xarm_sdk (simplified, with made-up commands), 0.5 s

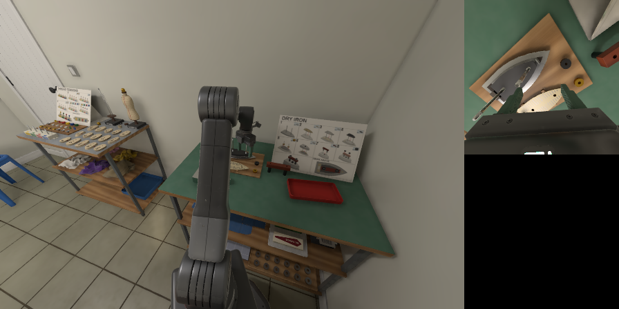R 592 -301 84, -1 0 -100, -92 -40 1, 78. Camera -84 -26 603, 77 -23 -60, -28 -96 0
arm.set_servo_cartesian([591.5, -300.7, 84.4, 179.6, 0.2, -66.2])
arm.set_gripper_position(606)

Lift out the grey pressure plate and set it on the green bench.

arm.set_servo_cartesian([655.7, -283.6, 84.2, 179.7, 0.0, -118.1])
